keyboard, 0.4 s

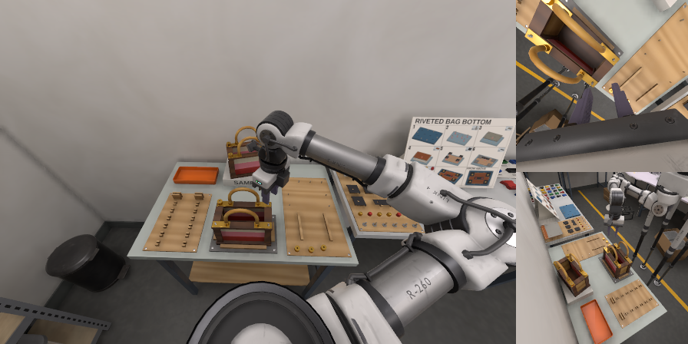R 36 427 339, 0 100 1, 61 -1 79, 34. Base. Camera 665, 0 70 72, 100 0 0

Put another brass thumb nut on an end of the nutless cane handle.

> d75 f59 s21 q19
